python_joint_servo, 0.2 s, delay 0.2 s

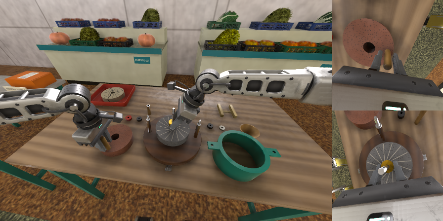R joints 96 31 -101 102 -79 56 -18, 435 -7 104, 3 44 -90, 100 -7 0, 32. L joints 91 67 -99 127 -94 83 -34, 342 249 67, 0 0 -100, -100 7 0, 29. Torso joints 378. Base. Head 3 41. Camera 124 5 439, 75 5 -66, 6 -100 0
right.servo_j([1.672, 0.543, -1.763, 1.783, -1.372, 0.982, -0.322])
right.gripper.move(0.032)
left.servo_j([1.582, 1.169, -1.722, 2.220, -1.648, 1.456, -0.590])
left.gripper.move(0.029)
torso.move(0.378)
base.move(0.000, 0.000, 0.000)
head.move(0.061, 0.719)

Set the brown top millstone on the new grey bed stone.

right.servo_j([1.648, 0.539, -1.780, 1.779, -1.399, 0.955, -0.322])
right.gripper.move(0.000)
left.servo_j([1.593, 1.162, -1.777, 2.212, -1.674, 1.414, -0.588])
